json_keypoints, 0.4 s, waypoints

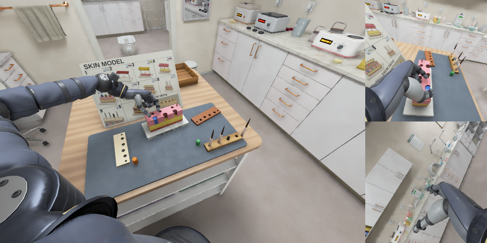R 375 -474 523, 98 -20 0, -20 -97 -11, 96, tips 15 -12 123, 21 106 124, 4 106 125, -13 107 122, -28 104 102. L 486 344 136, -23 -67 -71, -94 33 0, 20, tips 15 -23 124, 16 -71 125, 6 -43 74, -10 -40 66, -21 -39 59. Base. Head 25 47. Camera 123 34 559, 62 29 -73, 42 -91 0
{"right": {"points": [257.5, -450.1, 523.0, 386.5, -417.3, 529.7, 363.7, -530.3, 516.7], "thumb": [14.9, -12.0, 123.1], "index": [21.1, 105.7, 124.2], "middle": [3.9, 106.3, 125.3], "ring": [-12.5, 106.7, 121.6], "little": [-28.1, 104.4, 102.2]}, "left": {"points": [514.1, 424.0, 220.6, 467.4, 350.2, 135.9, 504.9, 337.1, 135.9], "thumb": [15.1, -22.5, 124.0], "index": [15.6, -71.3, 125.1], "middle": [5.9, -43.2, 74.0], "ring": [-9.6, -40.5, 65.5], "little": [-21.5, -39.3, 59.3]}, "base": [0.0, 0.0, 0.000], "head": [0.431, 0.814]}

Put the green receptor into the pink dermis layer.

{"right": {"points": [257.2, -450.5, 522.9, 386.2, -417.7, 529.7, 363.4, -530.7, 516.5]}, "left": {"points": [474.0, 276.6, 201.9, 461.9, 189.5, 118.0, 501.3, 193.2, 117.8], "thumb": [15.2, -22.3, 124.0], "index": [14.7, -71.1, 125.1], "middle": [5.7, -43.6, 74.5], "little": [-21.3, -39.4, 59.3]}, "head": [0.428, 0.814]}
